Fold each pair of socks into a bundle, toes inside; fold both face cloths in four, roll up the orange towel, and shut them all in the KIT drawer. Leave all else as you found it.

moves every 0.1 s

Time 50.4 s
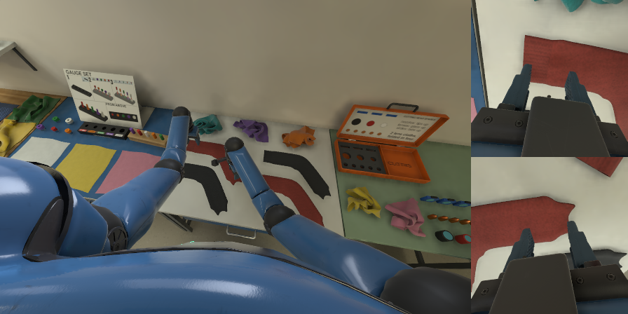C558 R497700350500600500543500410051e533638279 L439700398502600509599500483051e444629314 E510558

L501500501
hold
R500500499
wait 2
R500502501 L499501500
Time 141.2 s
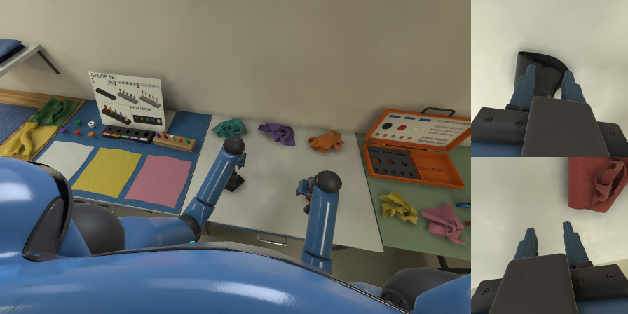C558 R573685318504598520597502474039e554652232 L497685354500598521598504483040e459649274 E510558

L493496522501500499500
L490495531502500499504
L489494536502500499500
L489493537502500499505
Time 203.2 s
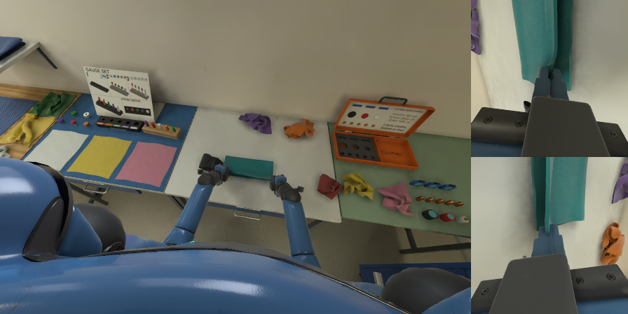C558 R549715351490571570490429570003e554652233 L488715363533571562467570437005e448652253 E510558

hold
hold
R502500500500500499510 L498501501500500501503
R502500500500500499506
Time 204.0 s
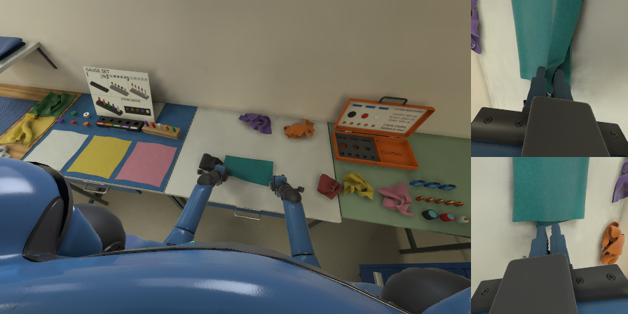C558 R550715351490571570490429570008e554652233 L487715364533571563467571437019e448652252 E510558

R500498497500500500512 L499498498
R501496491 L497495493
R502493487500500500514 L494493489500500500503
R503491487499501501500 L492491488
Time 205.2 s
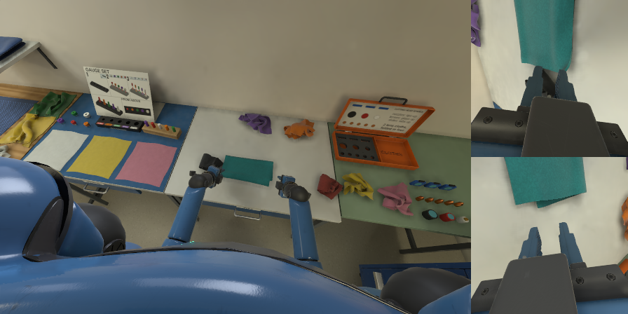C558 R555708344494580560518441579029e554652229 L480706355531574559466567434023e446652243 E510558

R504496500493509506500 L496493498498500501500
R503497500494509506500 L495493498498500501500
R502498500494510505503 L494493499498500501500
R501497501494511505500 L494493499498500501500
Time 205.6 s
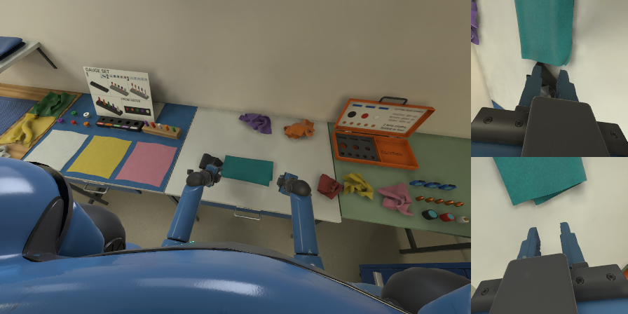C558 R557706344496585553535452580032e554652233 L478703355530577557465564432025e446651243 E510558

R500497501495511505500 L494492499498500502500
R500497502495511504500 L494492498497500502500
R500497503495511504504 L494493498497500501503
R500498503495511504500 L494493499498500501500
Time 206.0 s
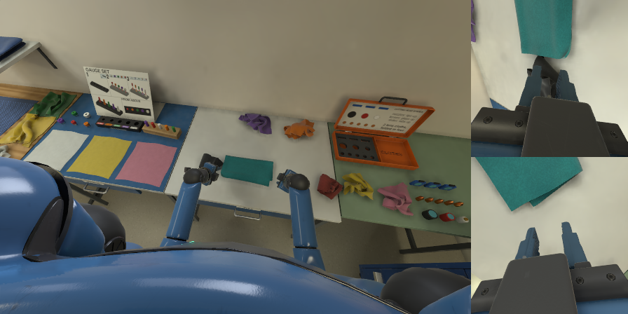C558 R557705345498588547550460577036e554652237 L475700354528579554463561430025e446652243 E510558

R500498504495511504500 L493493499498500501500
R500498505495511505500 L493493499498500501500
R500498505495512505503 L493493499497500501500
R499498505495512504500 L492493500497500502500
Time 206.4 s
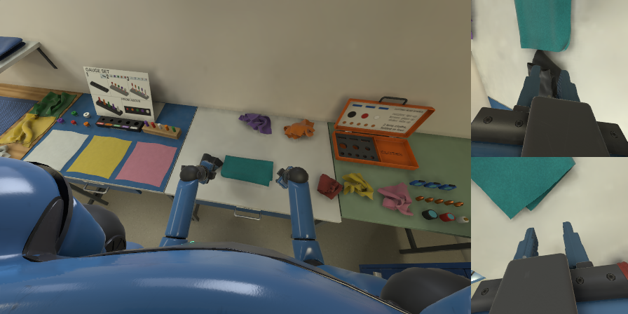C558 R557704347499592540567471568039e555652243 L472697353527582551462558427028e447652244 E510558

R499498506494511504500 L492493500498500502500
R498498507494511504500 L493493500498500501500
R498498508495511504504 L493492500497500501500
R497499508495510504500 L492493500
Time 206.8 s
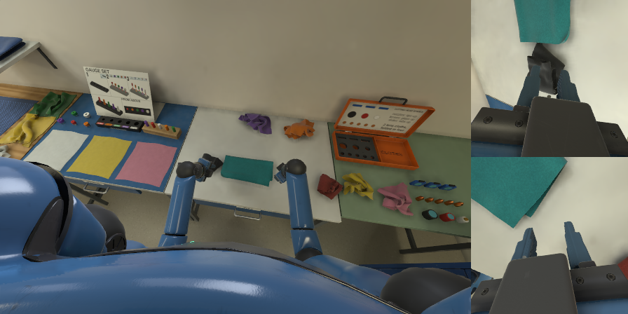C558 R556704350500595532580480557043e555651251 L469694353525584548461554425028e447652246 E510558

R497499507496510504500 L492494500498500501500
R497499507496509504500 L494495500498500502500
R497500506496508503500 L494495500498500501503
R498499505497506502500 L495495500
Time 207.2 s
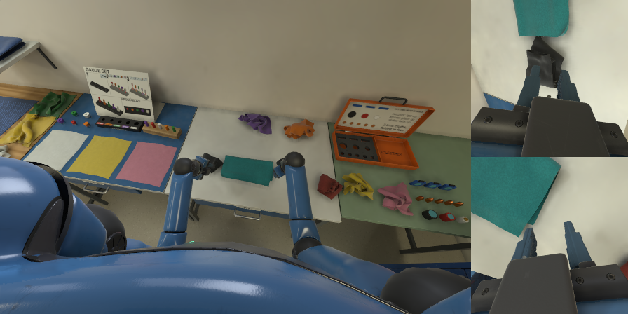C558 R555704353499597526588489546043e555649258 L465691353524586545460551424028e448652247 E510558

R498499504498505502500 L497496500499500501500
R499500502 L498498500
R499500501500502501500 L499499500499500500503
R499499501500501501500
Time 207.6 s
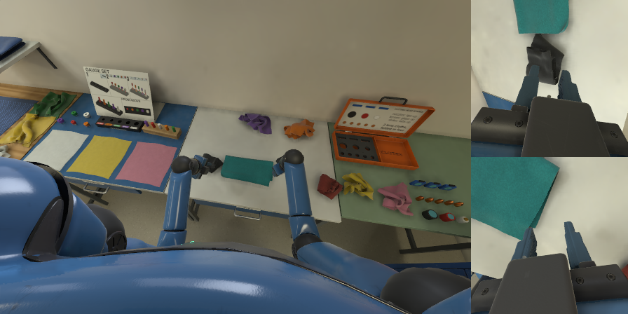C558 R554704354498597524590491542043e555649260 L464690353523587544460550423031e448652248 E510558

L500500500500500500500
hold
hold
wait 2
R500500499500499499500 L501500499
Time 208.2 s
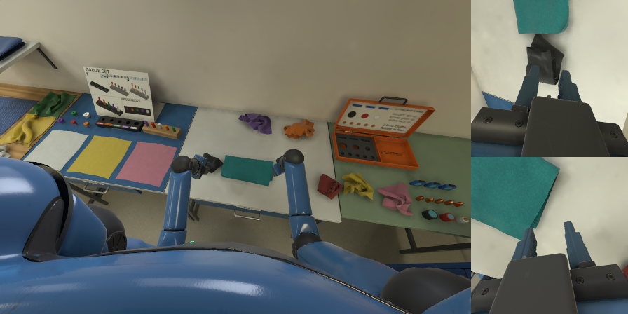C558 R554704354498597524591492542043e555649260 L464690354523587544460550423031e448652249 E510558

R499500498500497499500 L502500500499499500500
R497500497500495499500 L504501500498498501500
R495500497500492498500 L507503500498498501500
R494500496500489497500 L509505500498497501500
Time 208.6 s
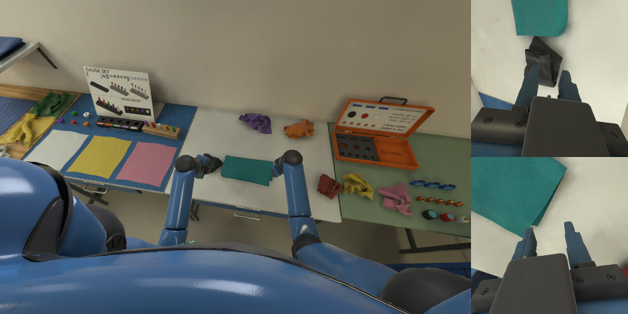C558 R553704353498597524587490549043e554649259 L466691353521588543461548421031e448652250 E510558

R493501494499488496497 L510505501497496502500
R493502494499487495500 L511506501496495502500
R492502495500486496500 L511508501495495501500
R492502495500485496500 L511510500495495501500
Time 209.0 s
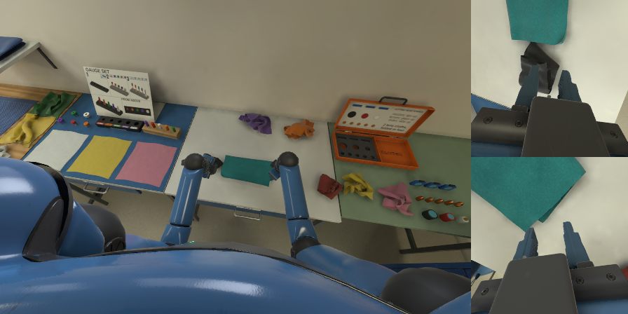C558 R549704351500597523574485565040e553649257 L471694354516591539466542416031e448652253 E510558

R492502495500485496500 L511510500496495502500
R493502495500486496500 L510510500496495502500
R493503495499486496496 L510511500496495501500
R492504495499486496500 L510511501496496501500
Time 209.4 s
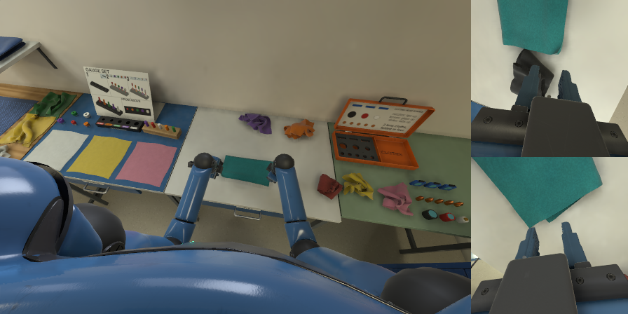C558 R546706348501598522554481582036e553650256 L476700354511594533473535410031e449652257 E510558

R492504496500486496500 L510511501496496502500
R493505496500486496500 L510512501496495502500
R492505496499486496500 L511513500495495501500
R492507496499487496500 L510515500495496501500
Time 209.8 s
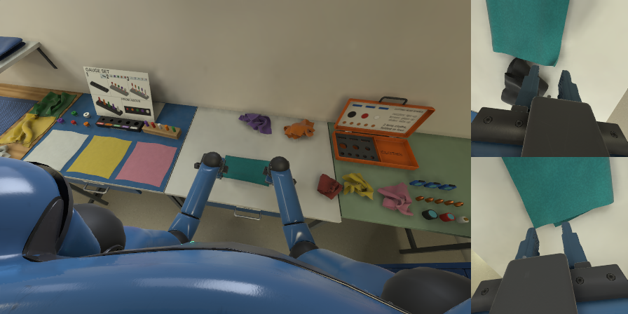C558 R542708347502598522534479592036e552650255 L481706354506596527478528406031e451652262 E510558

R492510497499488496497 L510516501495496501500
R493512497498488497500 L508517500495496501500
R495512498499489497500 L506518500495496501500
R498514499500494498500 L503518500
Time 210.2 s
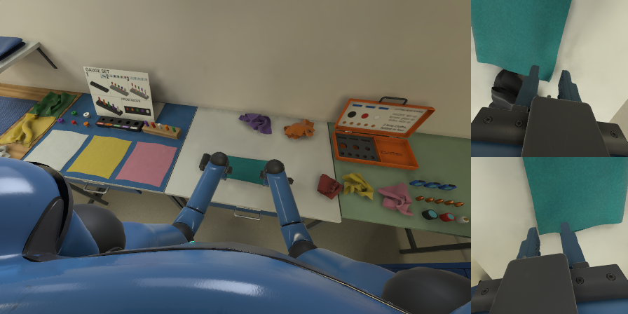C558 R540714345504598521517479596033e551650255 L484714355503598520484521404031e453651268 E510558

R499515499 L501516500
R500514499 L500514499
R500512499500500500500 L500511500
R500508500 L499508500
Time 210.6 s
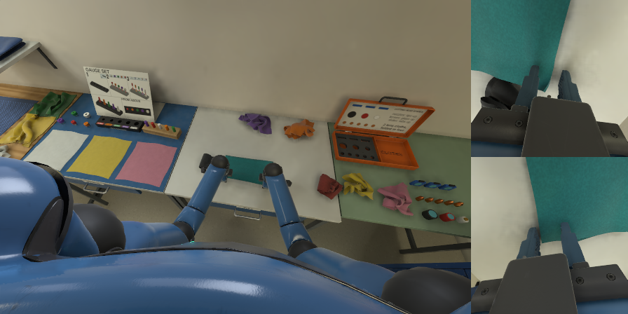C558 R539720345504598521517479596033e551650255 L484720355503598520484521404031e454651269 E510558

R500505500 L499504500
R500503500 L500503500
hold
hold
R500503501500500500495 L500503500500500500497
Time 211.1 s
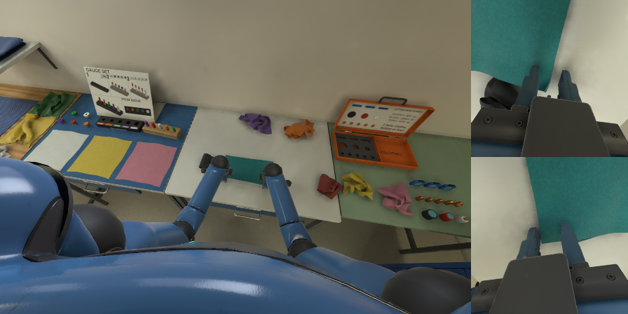C558 R540720346504598521517479596033e551650256 L484720355503598521484521404031e454651270 E510558

R500503501501500500490 L500502501501500500491
R501502502502500500500 L500502502502500499500
R501502503502500500490 L500502503502500499485
R501501504502500499492 L500501503502500500500
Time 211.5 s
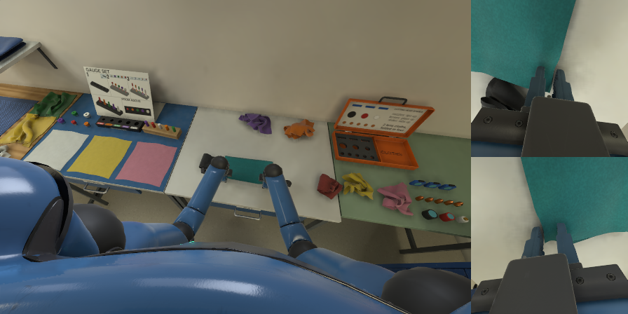C558 R540720346504597523517477596023e551650256 L484720356504597523484523404016e454651269 E510558

R501501504502500499490 L500501503502500500493
R500501503502500500490 L500500502503500500500
R500501503503500500491 L500501502502500499497
R500500503503500500493 L501500502502500499500
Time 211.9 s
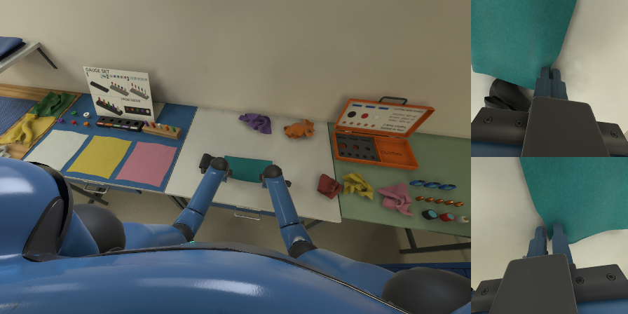C558 R540720347505596526516473595013e551650255 L484720357505596526484527405004e453651267 E510558

R501500503502500500493 L500500502502500500500
R501500503502500499493 L500501503502500500500
R500500503
R500500502501500500495
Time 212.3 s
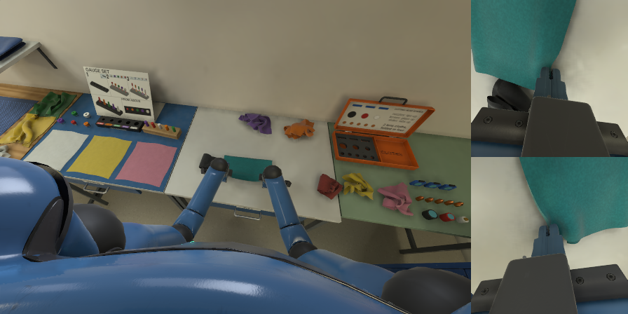C558 R540720348505596528516471594003e551650254 L484720357505596529484529406004e453651267 E510558

R500499501
hold
hold
hold
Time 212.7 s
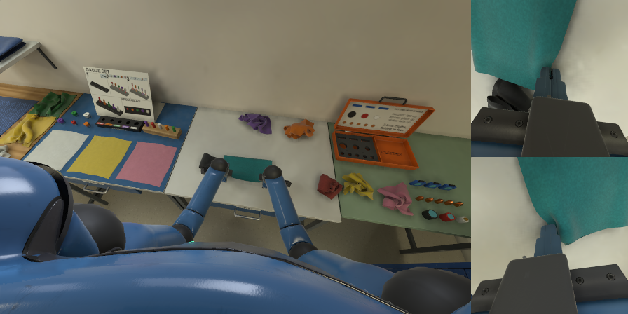C558 R540720349505596529516471594000e551650254 L484720357505596529484529406004e453651267 E510558

hold
R500497499498500500500
R499494499495500501510
R499491499493500501500
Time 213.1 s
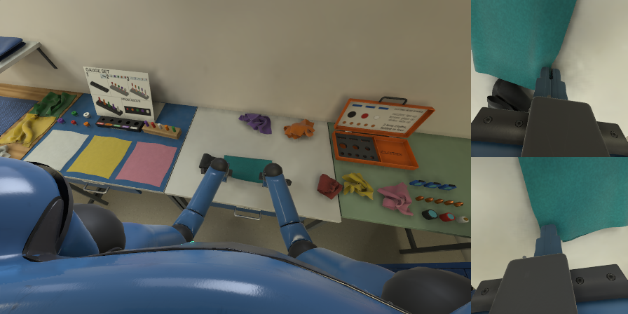C558 R540718348504597524516475596000e551650255 L484720357505596529484529406004e453651267 E510558

R498491499492500501526
R497492500492500502500
R497492500492500502526
R497494500493500501500
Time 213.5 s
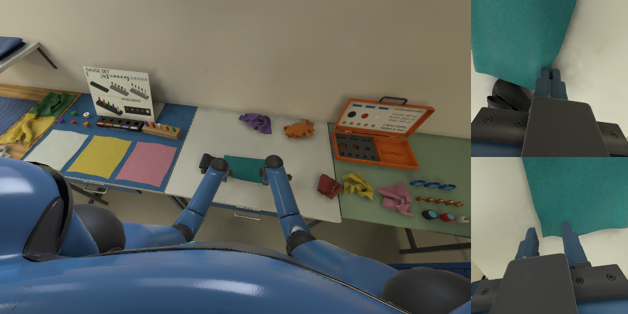C558 R539715348502599513517487598037e550648261 L484720357505596529484529406004e453651267 E510558

R498496500494500501500
R499497500
R500499500499500500500
hold
hold
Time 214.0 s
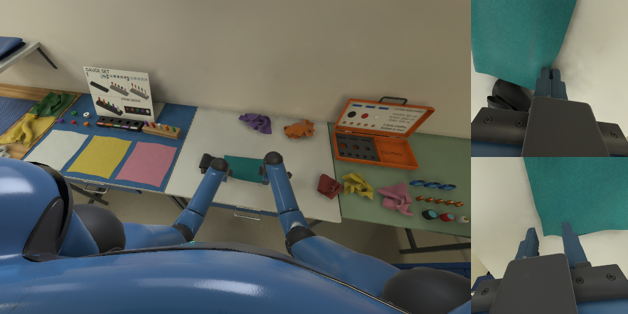C558 R538714348502600509517491598037e550647264 L484720357505596529484529406004e453651267 E510558

R500504500
R501508501
R501511501499500500500
R501512501
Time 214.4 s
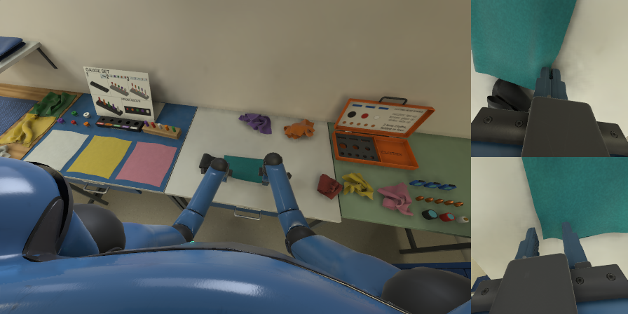C558 R539717348502600508517492598037e550647265 L484720357505596529484529406004e453651267 E510558

R501511501499500500500
R501509500
R501505500
hold
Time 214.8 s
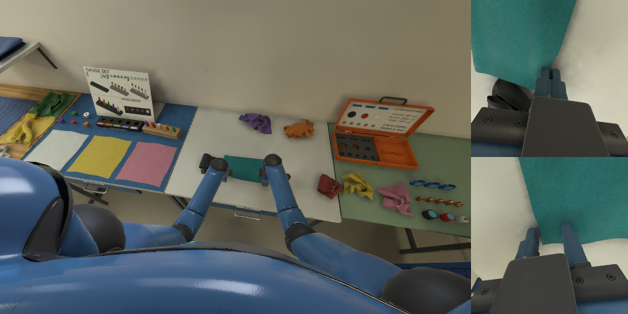C558 R539720349502600507517492598036e550647267 L484720357505596529484529406004e453651267 E510558

hold
hold
R501502500499500500495
R501502501499500500490
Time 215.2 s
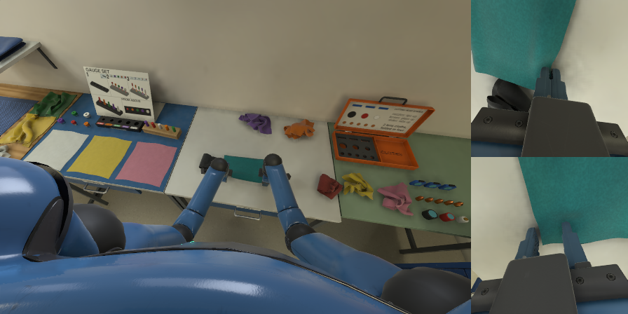C558 R539720349501600507517493598036e550647267 L484720357505596529484529406003e453651267 E510558

R501503502
R501502502500500500490
R500502502499500500490
R500503502499500500490
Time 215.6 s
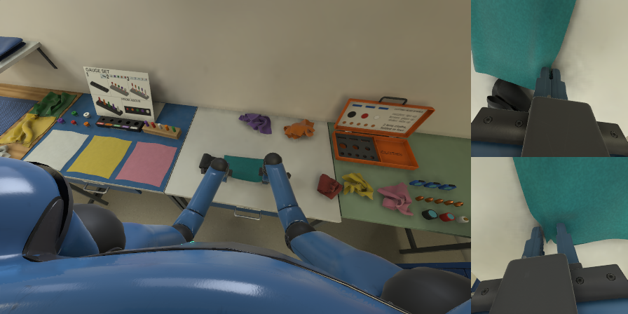C558 R539720350502600507517492598017e550646268 L484720357505596529484529406003e453651267 E510558

R500502502500500500490
R501502501499500500492
R501503501
R500503502499500500495
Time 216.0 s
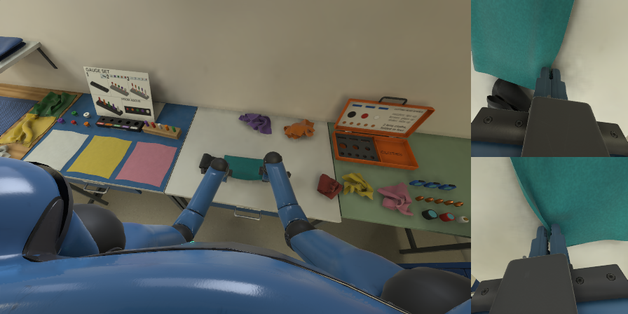C558 R539720351502600507517493598008e550646270 L484720357505596529484529406003e453651267 E510558

R500503502
R501503502
hold
hold
hold
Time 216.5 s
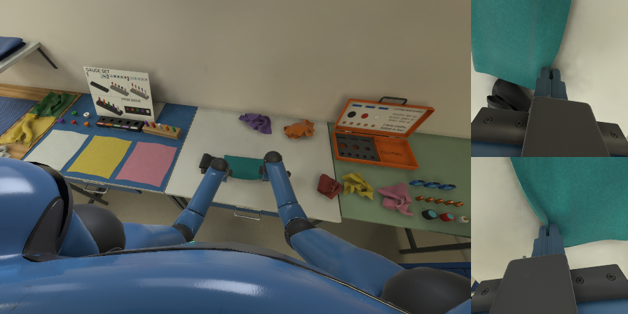C558 R540720352501600507517493598003e550645271 L484720357505596529484529406003e453651267 E510558

R500500500501500500500 L500498501
R500497501502500500500 L501495502501500500500
R501492503505500499500 L501491504
R501486504507500499500 L501486506501500500500
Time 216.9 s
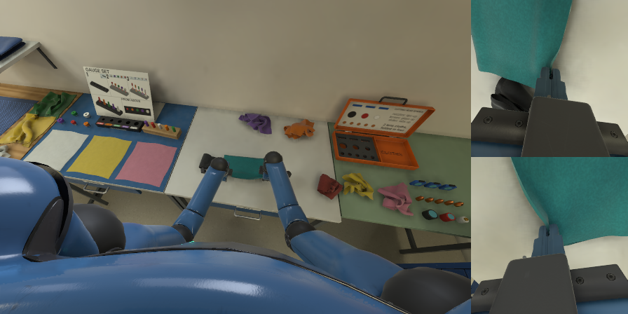C558 R540718352502599511517489598003e550646268 L485718358505595529484530406003e453651266 E510558

R501480506509500498500 L502481508502500499500
R502477509511500498500 L502477509502500499500
R502476512513500498500 L502477512502500500500
R503477514513500498500 L503478514503500500500
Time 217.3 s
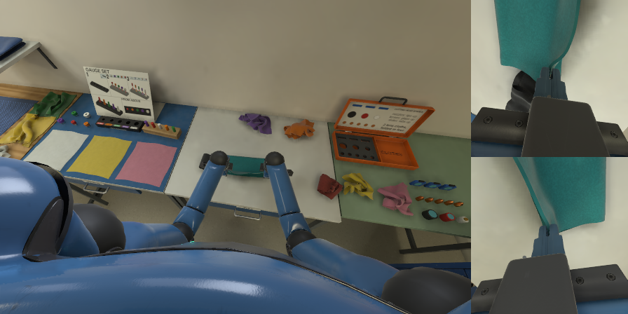C558 R540709356504596527516473595003e550648262 L485708362506595532484533407003e454651269 E510558

R504477516509500498500 L504478517503500500500
R504479517505500499500 L504479519503500500500
R505480521504500499500 L504480521503500499500
R505481523504500499500 L505481523503500499500
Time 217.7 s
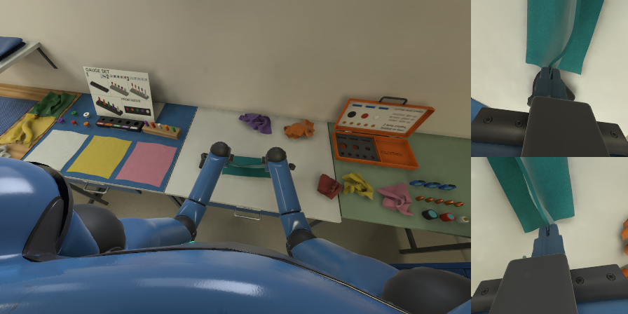C558 R542700363506593536516464592003e550648263 L487700369506593536484536408003e456650274 E510558

R505483525504500499500 L506483525504500499500
R506487525504500499500 L506487525504500500500
R506492525503500500500 L505492525503500500500
R505496526503500500500 L506496526503500499500
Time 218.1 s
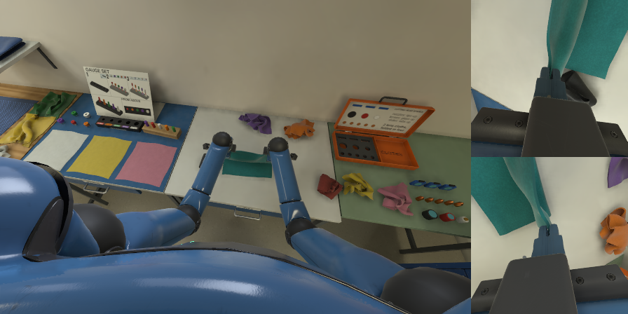C558 R545693375507591541515458590003e550645272 L490693382507591541485542410003e459647282 E510558

R505499528503500499500 L506500528503500499500
R505501528503500499500 L505501528503500500500
R506502527503500500500 L505501528503500500500
R506502526503500500500 L505503527
